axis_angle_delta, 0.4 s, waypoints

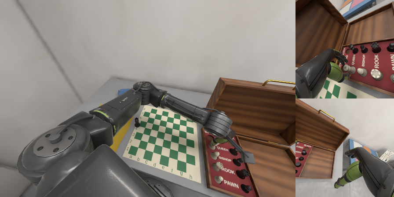R 412 -396 350, 0 0 -100, 100 0 0, 96, tips 15 -12 123, 21 106 124, 4 106 125, -13 107 122, -28 104 102. L 445 -93 70, 3 -1 -100, -84 54 -3, 33, tips 15 -23 125, 24 -71 126, 6 -71 125, -10 -40 66, -21 -40 59. Base. Head 37 43. Camera 88 47 538, 58 44 -68, 60 -80 0

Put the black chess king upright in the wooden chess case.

right position: 0.0 0.0 0.0
left position: 0.0 0.7 4.9; gripper: 3.3; thumb: 0.0 0.0 0.0; index: 0.0 -0.1 -0.1; middle: 0.0 0.0 -0.1; ring: 0.0 0.0 0.0; little: 0.0 0.0 0.0
base: 0.0 0.0 0.0
